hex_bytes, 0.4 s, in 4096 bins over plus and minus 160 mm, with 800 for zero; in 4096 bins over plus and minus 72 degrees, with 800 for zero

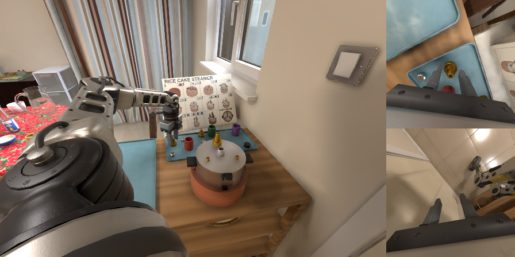R 387 293 -345, 0 100 0, -97 0 24, 44. L -97 450 604, 0 100 0, 46 0 89, 40. Base. Head 55 33. Camera 488, 0 54 84, 100 0 0

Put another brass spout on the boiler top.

8008008008008008009917FF802818800800800FFA800800800800800
